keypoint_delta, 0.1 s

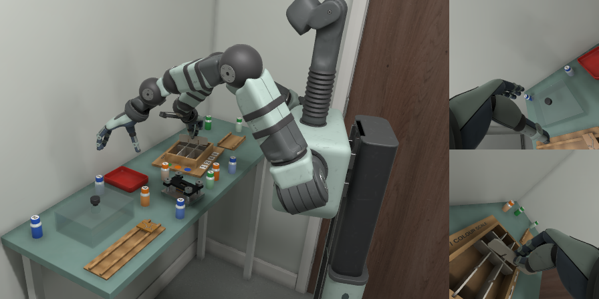R -66 714 1530, 7 99 13, 37 -15 92, 0, tips 12 32 105, 20 42 105, 6 44 105, -8 35 48. L -245 554 1078, 0 100 0, 99 0 -15, 81, tips 13 10 103, 18 -89 104, 3 -89 105, -11 -90 102. Base. Camera 825, 3 45 89, 100 -8 0

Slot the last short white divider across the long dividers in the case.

R478510479501499499500500500t502511496i499498499m499496498r500501499 L500500500499500500499500500 B500500500
